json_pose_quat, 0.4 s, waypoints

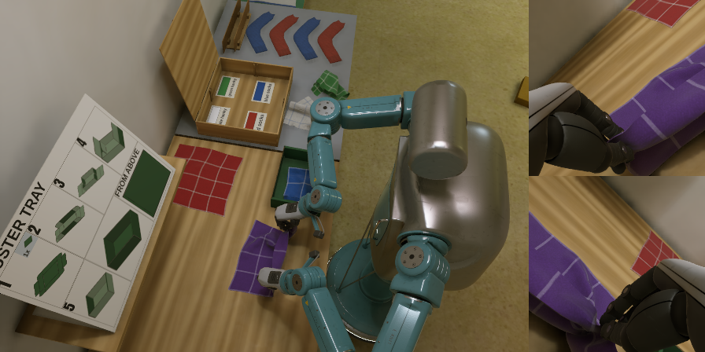R 418 103 105, -7 -1 -100, 100 -1 -7, 0, tips 16 46 123, 22 55 126, 4 48 123. L 419 287 91, -7 -7 -99, -100 0 7, 0, tips 17 -47 124, 21 -55 127, 5 -40 122. Base. Camera 358 618 1256, 13 -50 -85, -97 -25 0
{"right": {"position": [0.418, 0.103, 0.105], "rotation": [0.021, -0.710, -0.704, 0.025], "gripper": 0.000, "thumb": [0.016, 0.046, 0.123], "index": [0.022, 0.055, 0.126], "middle": [0.004, 0.048, 0.123]}, "left": {"position": [0.419, 0.287, 0.091], "rotation": [0.050, 0.706, -0.707, 0.001], "gripper": 0.000, "thumb": [0.017, -0.047, 0.124], "index": [0.021, -0.055, 0.127], "middle": [0.005, -0.040, 0.122]}, "base": [0.000, 0.000, 0.000]}

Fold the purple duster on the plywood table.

{"right": {"position": [0.428, 0.103, 0.132], "rotation": [0.011, -0.662, -0.749, 0.013], "thumb": [0.018, 0.068, 0.112], "index": [0.019, 0.035, 0.117], "middle": [0.005, 0.042, 0.120]}, "left": {"position": [0.429, 0.287, 0.118], "rotation": [0.037, 0.706, -0.708, 0.010], "thumb": [0.018, -0.073, 0.111], "index": [0.018, -0.030, 0.116], "middle": [0.005, -0.036, 0.119]}}
